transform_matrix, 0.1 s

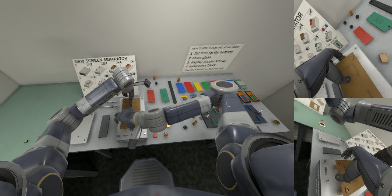R 328 88 131, 10 20 -97, 55 80 22, 63, tips 15 8 124, 24 86 125, 6 86 125, -10 40 66, -21 39 59. L 484 54 132, -24 8 -97, -97 1 24, 65, tips 15 -7 124, 23 -87 125, 6 -87 125, -10 -40 66, -21 -39 60. Base. Head -6 52. Camera 109 -8 622, 62 -6 -79, -10 -99 0
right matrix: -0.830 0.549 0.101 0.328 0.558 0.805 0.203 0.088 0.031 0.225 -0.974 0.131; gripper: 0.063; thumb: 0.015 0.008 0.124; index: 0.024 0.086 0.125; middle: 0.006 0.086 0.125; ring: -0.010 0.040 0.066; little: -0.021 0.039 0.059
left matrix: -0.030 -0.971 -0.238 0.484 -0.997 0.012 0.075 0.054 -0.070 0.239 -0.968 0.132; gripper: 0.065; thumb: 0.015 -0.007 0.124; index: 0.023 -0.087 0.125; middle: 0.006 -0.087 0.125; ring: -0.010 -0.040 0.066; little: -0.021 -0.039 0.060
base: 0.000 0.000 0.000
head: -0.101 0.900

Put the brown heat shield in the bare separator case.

right matrix: -0.835 0.537 0.124 0.335 0.551 0.810 0.202 0.086 0.008 0.237 -0.972 0.127; gripper: 0.048; thumb: 0.001 0.019 0.122; middle: 0.006 0.087 0.125
left matrix: -0.035 -0.968 -0.250 0.479 -0.997 0.016 0.077 0.054 -0.071 0.252 -0.965 0.128; gripper: 0.050; index: 0.023 -0.074 0.125; middle: 0.006 -0.078 0.124; ring: -0.010 -0.040 0.067; little: -0.021 -0.040 0.060
